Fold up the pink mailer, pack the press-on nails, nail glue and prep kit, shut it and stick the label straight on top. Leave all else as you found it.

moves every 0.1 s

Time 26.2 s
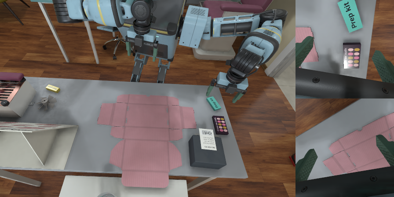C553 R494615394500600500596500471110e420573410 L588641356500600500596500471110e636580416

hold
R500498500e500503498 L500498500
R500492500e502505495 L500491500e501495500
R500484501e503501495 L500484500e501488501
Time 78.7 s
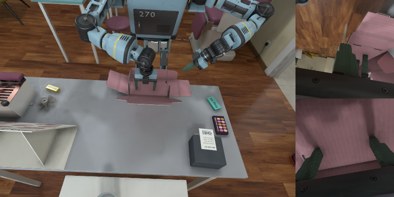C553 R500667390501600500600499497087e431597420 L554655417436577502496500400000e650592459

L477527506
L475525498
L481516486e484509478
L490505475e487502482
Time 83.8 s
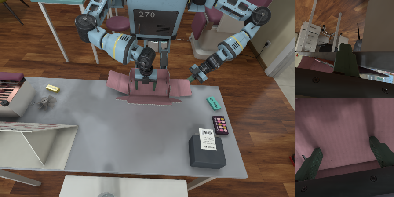C553 R500667390501600500600499497087e431597420 L558674406428562468540500408000e650596460

L502478499e506487506
L500476499e505488506
L497476499501501499500e503488503
L493475498502503497500e501489499
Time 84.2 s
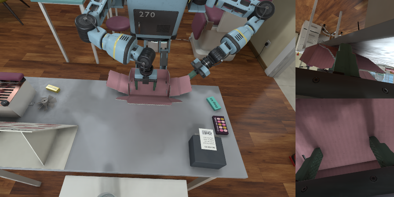C553 R500667390501600500600499497087e430597420 L558663406429563469539500408000e652591462

L490476499502505495500
L487476499502506494500
L485478499503505494500
L483481499503505494500
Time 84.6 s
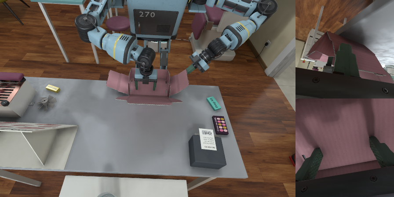C553 R500667390500600500600499497087e431597420 L552653406433571477532500405000e650587458

L481483499502505494500
L480486499501504496500
L487492499501502498500
L498500498
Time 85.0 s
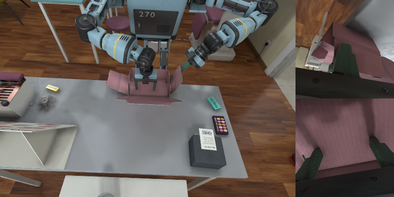C553 R500667390501600500600499497087e431597420 L546647406436575482527500404000e646584451

L513511497
L526522497
L527530498e508506514
R499511500 L524529497500500500540
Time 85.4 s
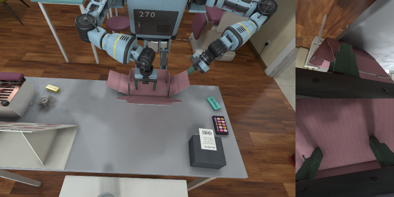C553 R500667390501600500600499497087e430597420 L555657406436574482527500404000e649586456

R498505499 L525510497500502498540
R498499495 L525487495500504496540
R497499483 L516469487501510490540
R498500475 L504461479502516484540
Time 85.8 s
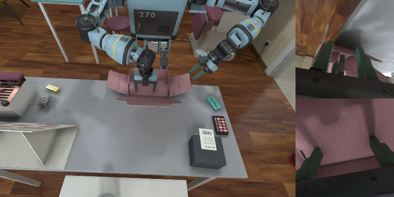C553 R500667385500600500600500497088e431597419 L564650402442581489516499401048e651584459

R498503480 L493463471503518481540e472475455
R499504486 L485469466503516481540e460473446
R498503481 L475481464504511482540
R498503473 L468495464504505483500
